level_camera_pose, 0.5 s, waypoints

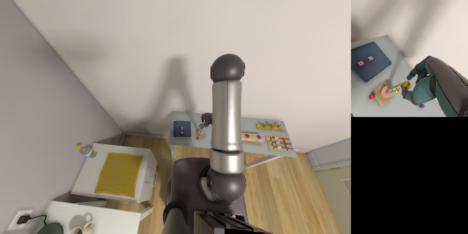R 209 808 436, 1 100 0, -29 0 96, 13, tips 15 27 124, 15 66 125, 7 44 68, -10 41 59, -22 40 54. Base. Head 5 59. Camera 997, 0 85 52, 100 0 0
R552702359501600500471500596013t500500500i500500500m500500500r500500500l500500500 B500500500 E500500

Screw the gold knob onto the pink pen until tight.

R553702358500600500400500505014i499501500m499501505r500499506l501499503
